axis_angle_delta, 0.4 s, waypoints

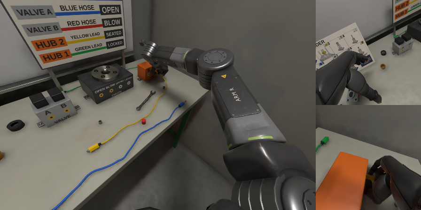R 717 -444 29, 31 2 -95, 7 -100 0, 2, tips 15 35 105, 18 59 107, 7 45 63, -10 43 56, -22 42 51. L 411 300 241, 5 -30 -95, -99 -17 0, 96, tips 15 12 123, 21 -106 124, 4 -106 125, -13 -107 122, -28 -104 102. Base. Head -33 36. Camera 154 -49 435, 56 -44 -70, -54 -84 10

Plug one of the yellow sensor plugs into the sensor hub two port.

right position: 0.3 0.3 0.1; rotation: -0.29 -0.21 0.94 0.5; gripper: 0.2; thumb: 0.0 -0.1 0.0; index: 0.0 0.0 0.0; middle: 0.0 0.0 0.0; ring: 0.0 0.0 -0.1; little: 0.0 0.0 0.0
left position: 0.2 0.1 -0.1; rotation: -0.77 0.63 0.08 0.1; thumb: 0.0 0.0 0.0
base: 0.0 0.0 0.1
head: 0.2 0.0
